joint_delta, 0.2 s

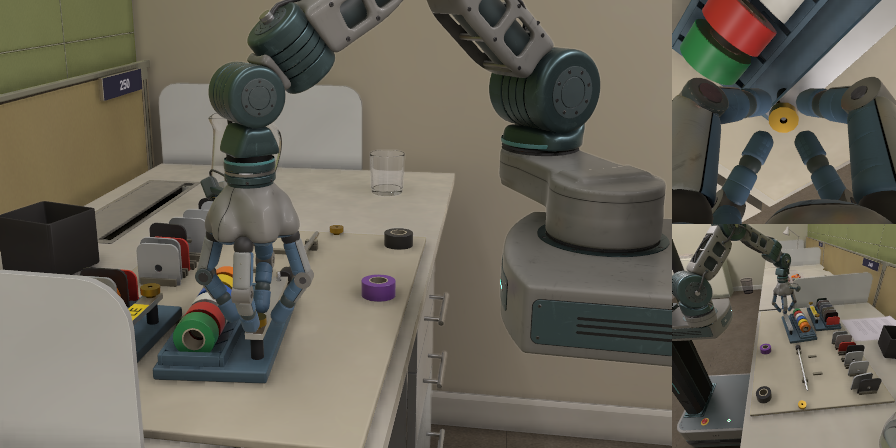R joints 60 -103 40 90 0 51 -144, 465 153 92, 0 0 -100, -99 -11 0, 36, tips 0 -27 158, 27 0 157, 0 27 157, -28 0 157. Torso joints 568. Base. Camera 138 1038 480, 24 -93 -29, -97 -24 -1

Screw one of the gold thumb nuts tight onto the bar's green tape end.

R508490509496506492338499t500500500i499500500m500499501r501500500 T501
